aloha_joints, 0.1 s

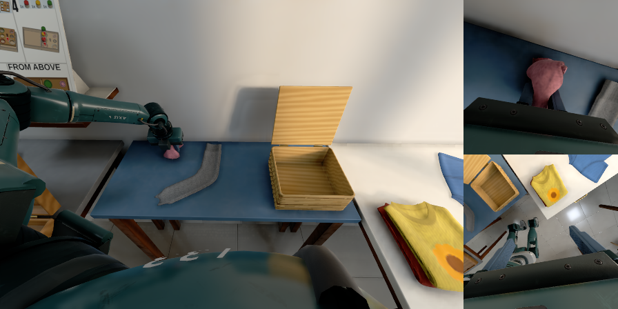R joints -14 137 44 85 -43 110 -151, 370 -309 513, 0 0 -100, 0 -100 0, 110. L joints 92 64 -124 86 -102 48 -124, 500 451 14, 25 12 -96, 42 -91 0, 23. Torso joints 403. Base. Head 23 46. Camera 103 31 532, 64 27 -72, 39 -92 0
[1.601, 1.113, -2.160, 1.503, -1.788, 0.832, -2.171, 0.21, -0.250, 2.391, 0.777, 1.485, -0.758, 1.924, -2.637, 1.00, 0.403, 0.000, 0.000, 0.000, 0.398, 0.801]

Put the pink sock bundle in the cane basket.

[1.593, 1.106, -2.158, 1.495, -1.779, 0.819, -2.174, 0.15, -0.253, 2.394, 0.777, 1.481, -0.758, 1.924, -2.639, 1.00, 0.403, 0.000, 0.000, 0.000, 0.396, 0.800]
